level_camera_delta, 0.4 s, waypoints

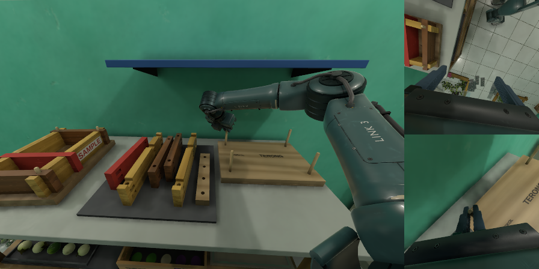R 113 278 579, 42 73 54, 79 1 -62, 9. L -534 84 86, 1 100 1, 6 1 -100, 110. Base. Camera 1241, 0 47 88, 100 0 0

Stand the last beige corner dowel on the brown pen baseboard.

R500529501499500501491 L500501502500500500500 B500500500
